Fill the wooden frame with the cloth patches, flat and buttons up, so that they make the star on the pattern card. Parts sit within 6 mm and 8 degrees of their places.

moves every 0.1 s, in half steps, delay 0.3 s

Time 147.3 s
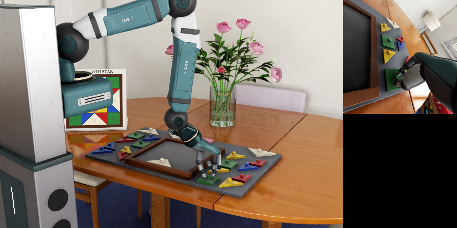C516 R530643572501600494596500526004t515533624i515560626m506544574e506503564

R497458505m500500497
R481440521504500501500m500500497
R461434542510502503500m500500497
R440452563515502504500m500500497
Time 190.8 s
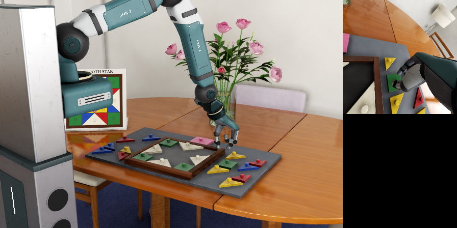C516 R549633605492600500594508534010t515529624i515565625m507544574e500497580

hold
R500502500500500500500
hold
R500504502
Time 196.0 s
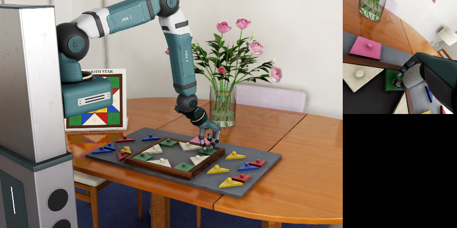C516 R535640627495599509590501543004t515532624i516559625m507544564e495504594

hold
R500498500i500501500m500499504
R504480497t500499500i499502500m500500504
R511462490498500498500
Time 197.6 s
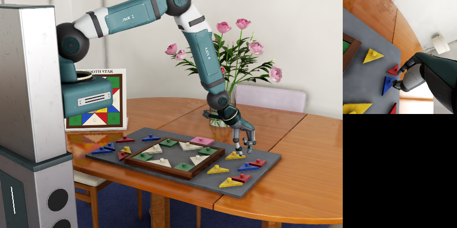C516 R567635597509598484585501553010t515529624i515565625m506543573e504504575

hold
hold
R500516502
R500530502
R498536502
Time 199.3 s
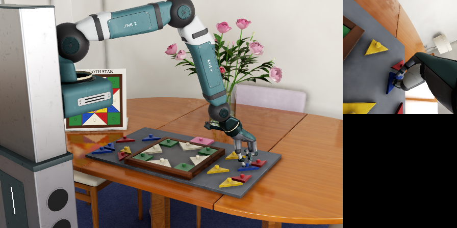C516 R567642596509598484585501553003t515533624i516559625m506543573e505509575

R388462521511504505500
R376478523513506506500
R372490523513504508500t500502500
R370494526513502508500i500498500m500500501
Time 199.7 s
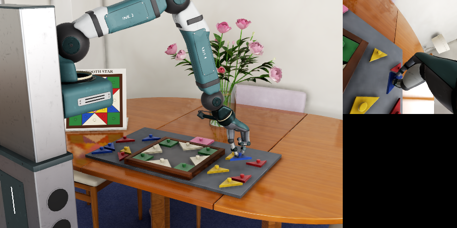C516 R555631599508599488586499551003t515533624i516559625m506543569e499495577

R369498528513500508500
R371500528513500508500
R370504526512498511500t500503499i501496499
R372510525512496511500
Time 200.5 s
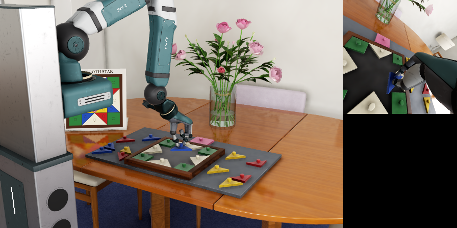C516 R502629609497600506586500551003t515533624i516559625m507543570e488491595

R487540508502500502500
R493524509502502502500
R495514509502502502500
R497510506502502502500
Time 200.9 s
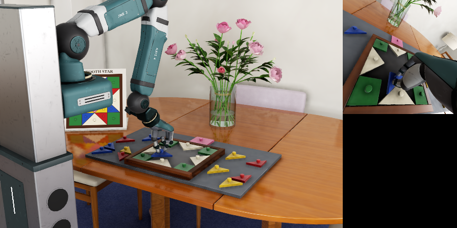C516 R490637612493599509584501554003t515533624i516559625m507543570e487502603

R498508502
hold
R500504500
hold
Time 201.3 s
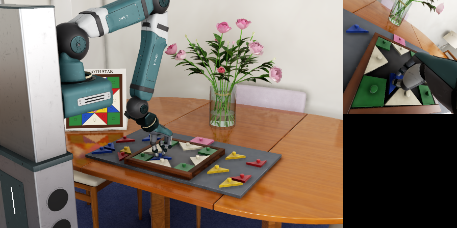C516 R489640613492599511585501553003t515533624i516559625m507543570e487504604

R500504500
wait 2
R496502499
R491502493502500500500
R484502488
R480502485
R480502487
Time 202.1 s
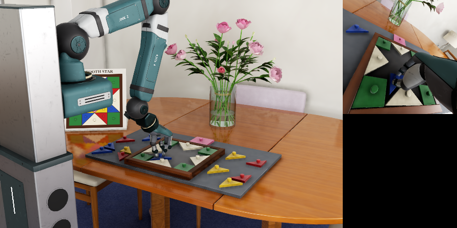C516 R488640613492599511585501553003t515533624i516559625m507543570e487504604

R485504490t500502500i500498500
R491504493t500501500i500499500
Rt500499500i500501500
Rt500496500i500502500
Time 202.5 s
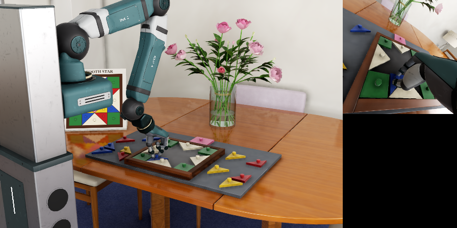C516 R485640610492599512585500553003t515533624i516559625m507543570e487506605

R498504500t500495500i500503500
hold
hold
Ri499503500
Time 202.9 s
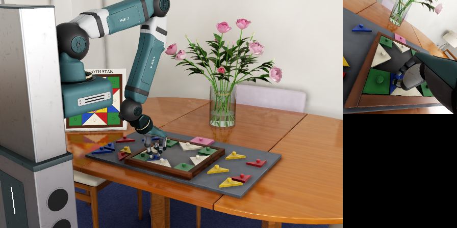C516 R484640610492599512585501553006t515531624i516561626m507543570e487506605

Ri499503499
hold
Ri500501500
Ri500499500
hold
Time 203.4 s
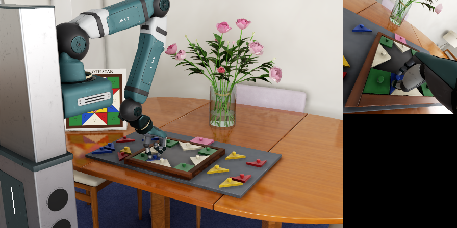C516 R484640610492599512585500553010t515529624i515564625m507543570e487506605

Ri500499500
hold
R500498500
R493480505500496500500
R479460511498488498500i500501500m500500502
R447458529493466493500
R416470548490442487500m500500502
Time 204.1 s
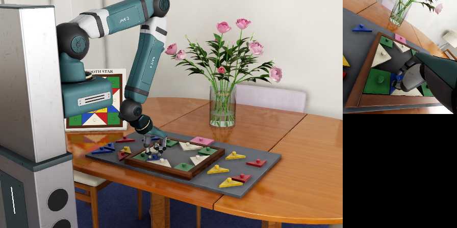C516 R484639610492599512585501553010t515528624i515564625m507543570e486504605

R395484561490430483500m500500502
R388494564489426481500m500500502
R385500562491424481500m500500502
R383502562493424481500
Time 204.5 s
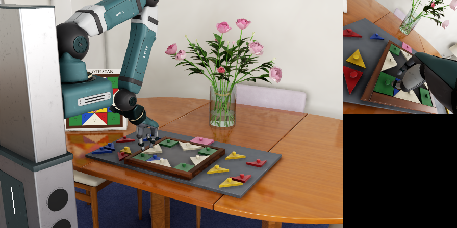C516 R472632617496600505566499575011t515528624i515566625m507543572e472497614

R383504562493426481500
R383508562495428480500
R394514553498438482500
R411520544500450486500
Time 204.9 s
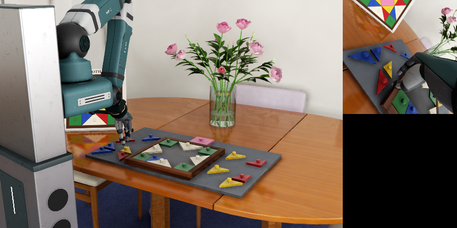C516 R450631629510599500518498598011t515528624i515566625m507543574e448495624

R441526528501468492500
R468528514499484496500
R486520504
hold
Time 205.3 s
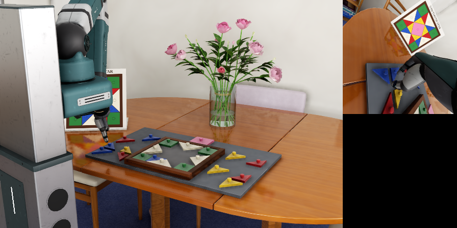C516 R432634639522598504478501597011t515528624i515566625m507543574e431497628

hold
hold
R500518498
R497532496502498500500
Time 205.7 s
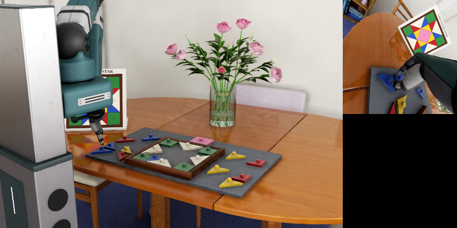C516 R429636640522597505474501597011t515528624i515566625m507543574e430499629

R498534498
R500528500t500505500i500496500
R502518498
R500510500t500505500i500496500
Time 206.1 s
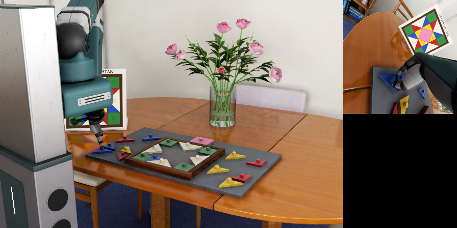C516 R429640640522597506473501596011t515528624i515566625m507543574e429504631

Rt500504500i500495500
Rt500499500
Ri500495500
Ri501494500
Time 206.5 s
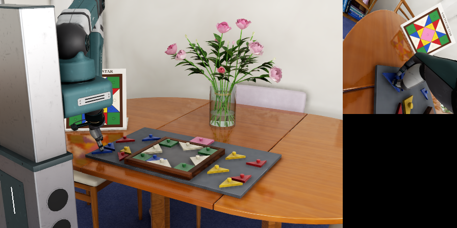C516 R429643640522597506473500596005t515533625i515562625m507543574e429506631

R502500498t500503499i500498499
R506478497498498498500t501508498i501495498m500500499
R514454496493494493500m500500497
R541442486477482481500t501505499i501497499
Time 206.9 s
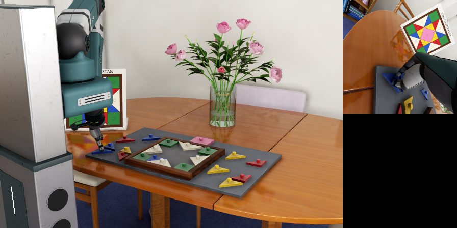C516 R429643640522597506473500596004t515531625i516558626m507543574e429506631

R571446474460468471500t500504499m500500497
R594460467447458469500m500500497
R606474463442450474500
R612484463439446484500t500505499i500495498
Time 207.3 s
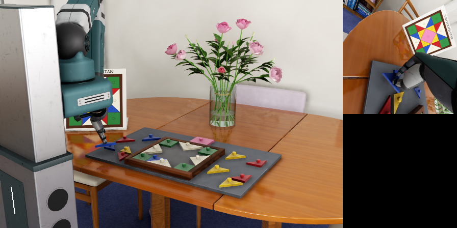C516 R437632637534594495463518591003t515533624i516559626m507543571e434490624

R618490460439444494500m500501498
R621496457441442508500t501506498i501494498
R623500457446444519500t501507498m500501498
R623504455452444533500m500500498
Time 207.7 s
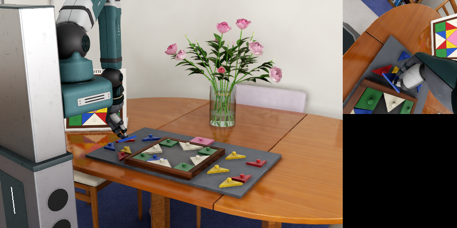C516 R459627628552582475439556556003t515533624i516558625m507544568e448482616

R619506458460446544500m500500498
R617502458467450553500
R614498462476454560500
R606506465486460562500
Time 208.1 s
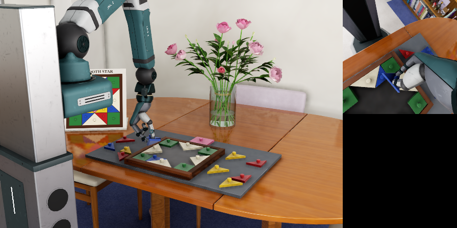C516 R485627618546583468414551507003t515534624i516558625m507544566e469489611

R593522469494466559500
R560540482500478542500
R527550492501490520500
R505542495
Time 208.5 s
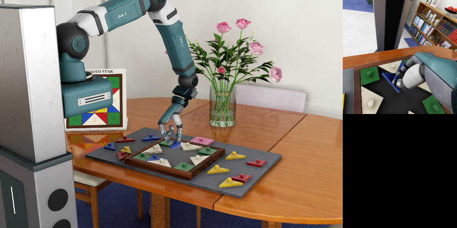C516 R507629610517593469403510476003t515534624i516558625m507544565e488506604

R501528490500502500500t501505499
R502520488500504498500t501503499i500496499m500500501
R504520487500504498500
R503518492m500499502
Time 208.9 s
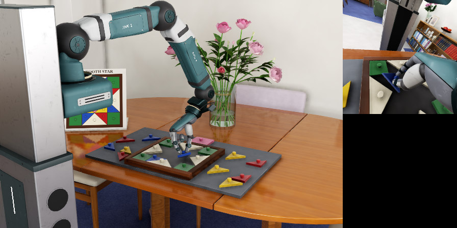C516 R510636607509595470404500472003t515534624i516558625m507544565e492516602

R501516494500502500500
R501510496
R500508500
hold
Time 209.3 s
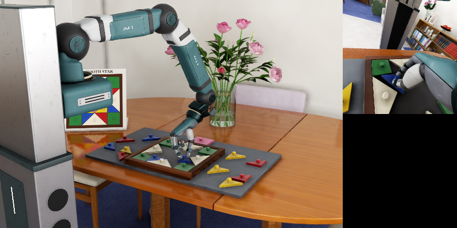C516 R511640605509595469403501474003t516533624i516559625m507544567e494519601

hold
R500504500
hold
Rt499506499
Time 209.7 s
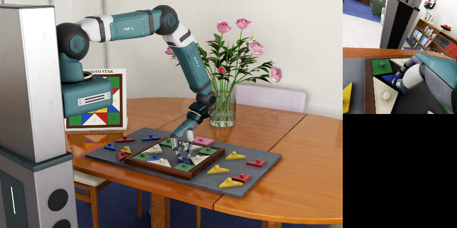C516 R511640605509595469403501475003t516533624i516558625m507543567e494519601

Ri500495499
R500502500t499507498i501494498m500501499
R503498494508492503500m500501498
R506494487515486506500t500507498
R512498482515488506500t500505499i501496499
R513504480511494505500t500504499m500500501
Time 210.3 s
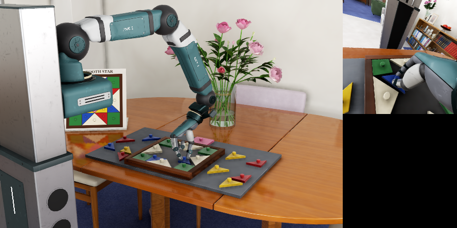C516 R511640605509595470403501474003t516533624i516558625m507544567e494518601

R514506484i500496499
R511504488504500501500t500503499i500497499
R505504493t500501500i500499500
R502504498t500499500i500501500m500500499
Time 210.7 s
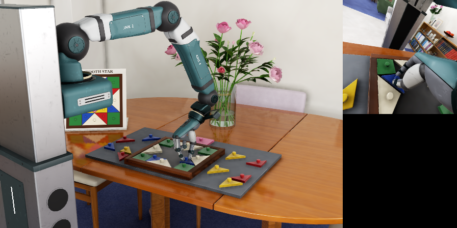C516 R513640602507598480405500467003t515533624i516558626m507544566e496516597

Rt500497500i500503500
Rt500495500i500505500
Ri500504500
hold
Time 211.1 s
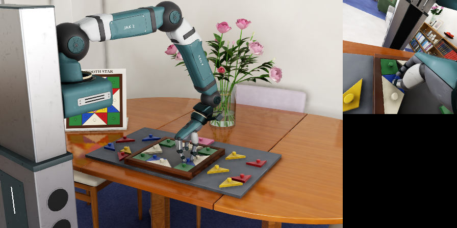C516 R514640600507598481405500467005t515532624i516560626m507545566e497516596

R498500500
R490480503500498500500
R477460509500494500500t501500500i499501500m500500502
R441458524500484500500
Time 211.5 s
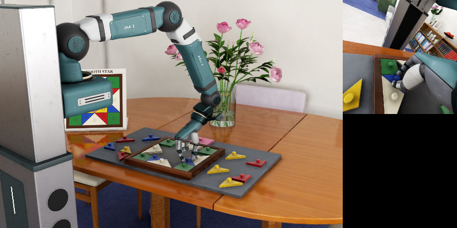C516 R514640600507598481405500467011t515528624i516564626m507544565e497516596

R404470539498474500500m500497505
R381484546498468500500m499498504
R377492547498464498500m499499504
R377498547498460500500
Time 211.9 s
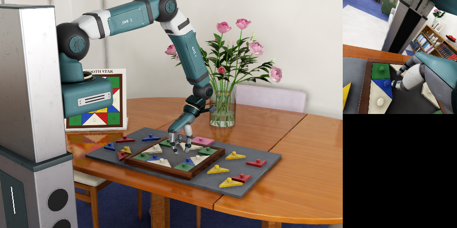C516 R503632605509598482409501458011t515528624i515565626m507544568e489506602

R377502547498458500500m500500502
R379506547500456500500m500501502
R383508544500456500500
R398514538500460500500
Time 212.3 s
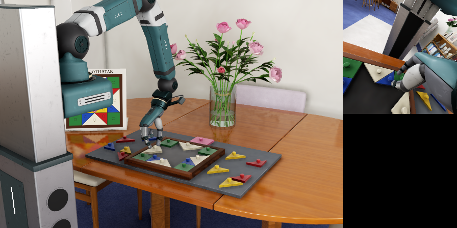C516 R477631616515597484425501434010t516528624i515565626m506542572e469500617

R417520531498468500500m500501501
R452526519500480502500
R481530509500490502500
R498522502m500500501
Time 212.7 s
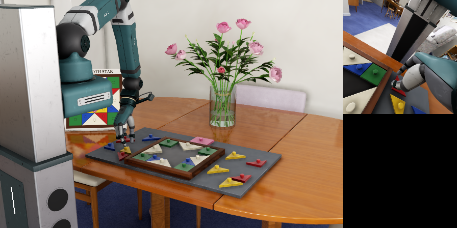C516 R454633625520597488446501416011t516528624i515565626m506543573e448501627

hold
hold
hold
R504516499502500502500
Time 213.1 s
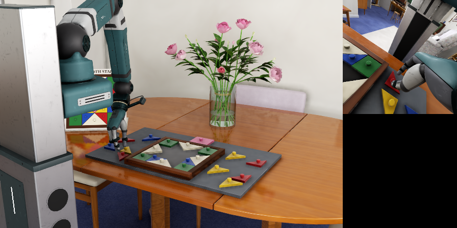C516 R451637626520597489450500414011t516528624i515565626m506543574e445505629

R506530499
R504534499
R502526500t500505500i501494500
R500516500
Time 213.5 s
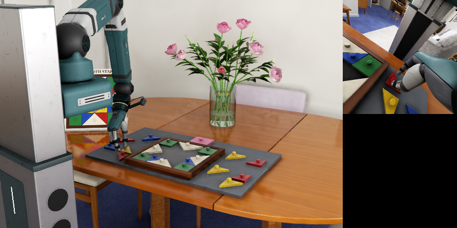C516 R452639626519598490450501413011t516528624i515565626m506543574e446507629

R500510500i501494500
Rt499504500i500494500
Rt499500500i500497499
Rt500504499i501494498m500500498
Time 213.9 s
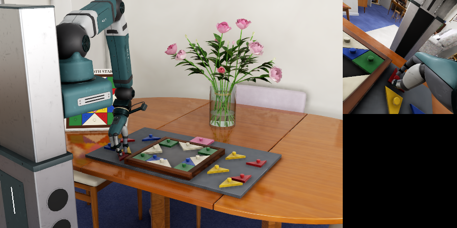C516 R452643626519598490450501414004t516532624i516560626m506543574e447510630

Rt501506498i501494497m500500497
Rt501508498i501493498m500500497
R500502500m500500497
R500488500502502500500t500505499i501494499m500500497
R502464500503504495500t500504499i501495499m500500497
R514444502508520485500m500500497
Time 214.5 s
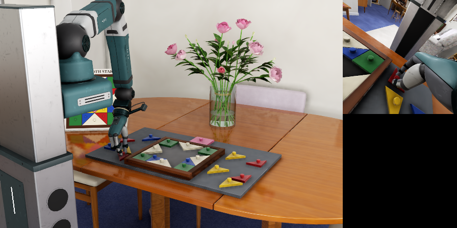C516 R452643626519598490450501414003t516533624i516558625m506544572e447510630

R531440506516548468500t500504499i500496498
R542450510524570456500t500503499m500500499
R546464514528580454500i500496499m500500501
R549474516529586458500i500497499
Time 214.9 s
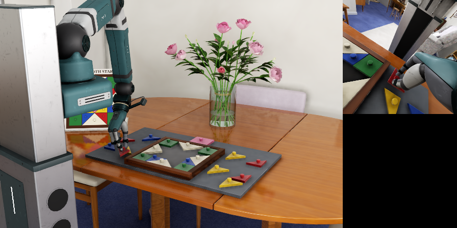C516 R454635626526596492442509419003t515533624i516558626m506544568e448499626

R551480515529590462500
R553484515530592466500m500500501
R553488515530592472500
R553492515533592475500
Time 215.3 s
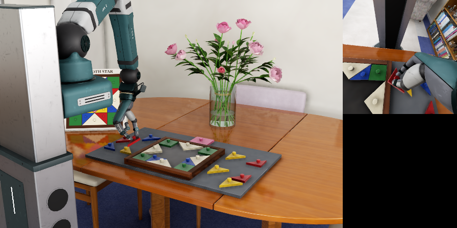C516 R465627629550586487416544468004t515532624i516558626m507544568e453488618

R554496515534594479500
R556498515536594483500
R556502515539592487500
R556506513541592490500
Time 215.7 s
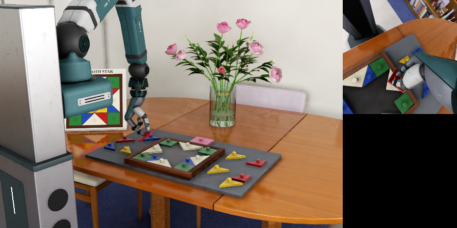C516 R476624631552580470428560535004t515532624i516558625m507544569e459483612

R558510512544592494500
R558516510546590498500
R558522508550588499500
R555530505551584501500
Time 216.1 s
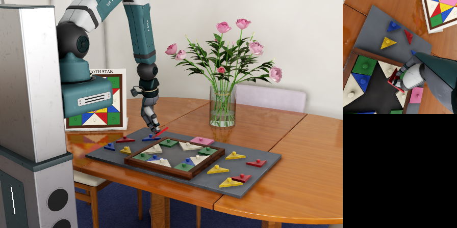C516 R488624634535586462475547585004t515532624i516558625m507544569e466482608

R553542503551576503500
R543552502541558505500
R524558501527534502500
R512548498
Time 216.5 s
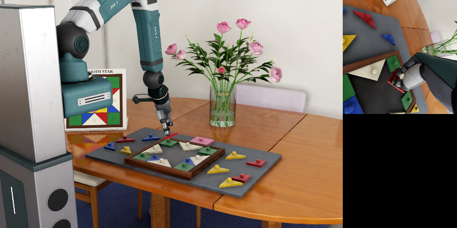C516 R498629636515597479533515593004t515532624i516558625m507544569e475490607

R508530497501500496500
R507514495497494494500
R505510495497494494500
R504508497497496496500m500500501
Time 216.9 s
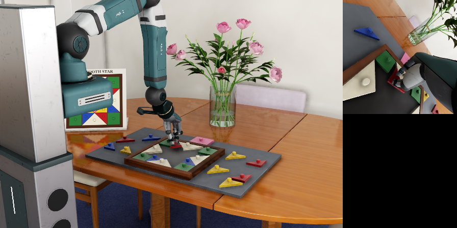C516 R503639637511599492553502585004t515532624i516558625m507544569e480500608

R502508498
hold
Rt501503500
R500506500
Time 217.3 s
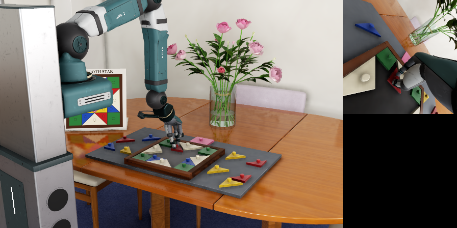C516 R504640636514599491550501587004t515532624i516558625m507544570e481501608

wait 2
R501504504498496498500
R502502512497492496500
R501502524
R502502532500498502500
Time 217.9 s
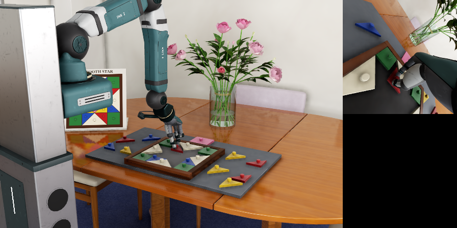C516 R504640637514598491549501587004t515532625i516558625m507544570e481501609

R502502530
R501502522500500502500t500503499i500498500
R500502514t500501500i500499500
Rt500499500i500501500
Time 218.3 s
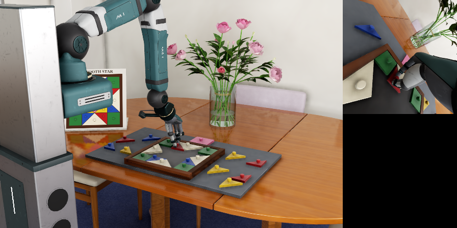C516 R505640642515598491546502589004t516532625i516558625m507544570e479501610

Rt500497500i500504500
Rt500495500i499506500
hold
R500504500t500498500
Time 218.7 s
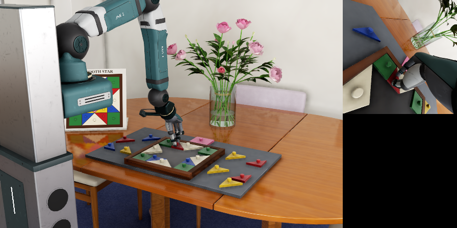C516 R505640644514599491546502589007t515530625i516559625m507544570e479501611

hold
R500504500500500500500i500501500
hold
hold
Ri500502500
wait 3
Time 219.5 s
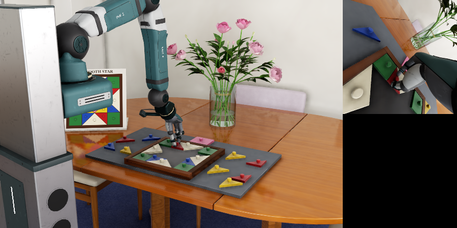C516 R505640644514599491546501589012t515526625i515563625m507544570e479501611

R492480503500498500500
R481460511500494500500
R449458525500484498500t500501499i500501500m500500501
R415470542500474498500m500500502
R394482553499468496500t500502499
R386492556499466496500t500501500m500500502
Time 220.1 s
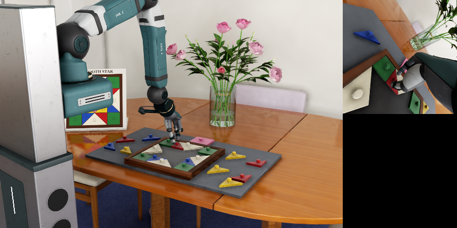C516 R502635645515599492544501590013t515526625i515564625m507544570e474495611

R382498556500466498500m500500502
R381502557500464498500
R381504559500464498500
R384508556500466498500
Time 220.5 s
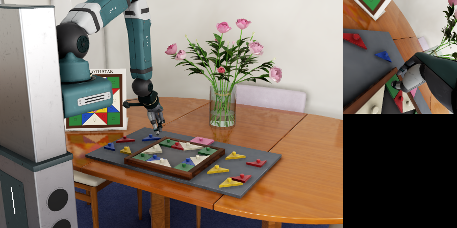C516 R481631655519598495522501598011t515528624i516565625m507544573e460493618

R398516548502472498500
R416522538502478498500
R447528523500486500500
R473526512500494500500
